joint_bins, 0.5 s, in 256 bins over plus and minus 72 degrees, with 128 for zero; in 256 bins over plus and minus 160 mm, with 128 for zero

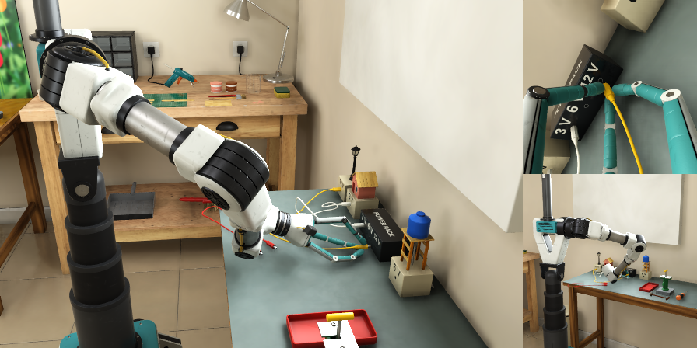R joints 71 48 -130 102 -23 -73 -45, 654 -279 26, 92 -19 -35, -35 7 -94, 9, tips 0 -15 198, 8 5 198, -7 4 199. Torso joints 387. Camera 106 -1204 703, 27 87 -41, 96 -29 1

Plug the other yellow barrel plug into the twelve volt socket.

127 128 129 127 127 128 127 0 128 128 128 129 127 128 128 128 128 128
